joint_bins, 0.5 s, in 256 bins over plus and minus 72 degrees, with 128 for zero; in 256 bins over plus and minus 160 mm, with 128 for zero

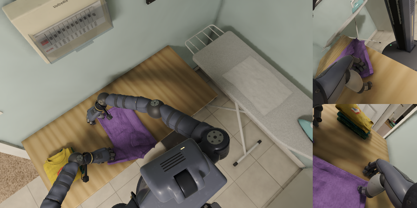R joints 68 -8 -84 28 100 -52 -56, 620 102 16, -1 -5 -100, 17 98 -5, 41, tips 15 18 124, 21 75 125, 4 75 125, -12 76 122, -28 77 109. L joints 65 58 -97 103 113 -52 -83, 382 189 16, -1 -5 -100, 33 94 -5, 42, tips 15 -18 125, 21 -75 125, 4 -76 125, -13 -76 122, -28 -78 109. Torso joints 743. Base. Camera 80 71 1266, 30 -24 -92, -62 -79 0

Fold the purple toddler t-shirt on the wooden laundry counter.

128 130 128 130 128 128 128 81 128 132 128 128 123 128 128 122 128 128 122 128 129 122 128 128 127 128 128 127 129 129 56 128 123 128 128 133 128 128 133 128 128 134 128 128 135 128 128 128 128 128
